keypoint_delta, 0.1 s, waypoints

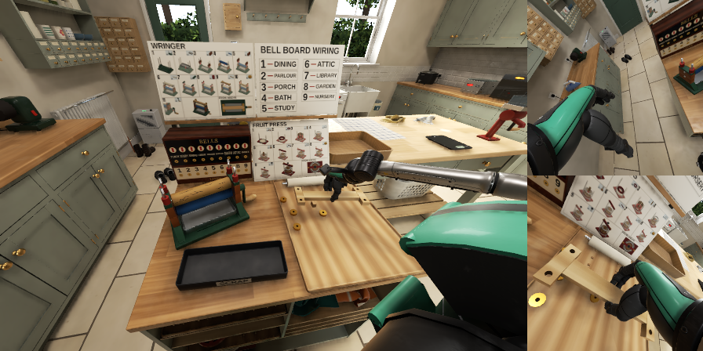R 254 437 483, -1 100 0, -2 0 100, 31, tips 15 23 124, 23 69 125, 7 69 125, -10 43 56, -22 42 51. L -494 69 101, 0 100 0, 49 0 -87, 96, tips 15 12 123, 21 -106 124, 4 -106 125, -13 -107 122, -28 -104 102. Base. Head -29 35. Camera 573, 1 59 81, 100 -1 0

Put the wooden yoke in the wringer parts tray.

R570550451498500512502500484t501520494i500490497m499490496r500500500l501499501 L500500500500500500500499500 B500500500 E503500
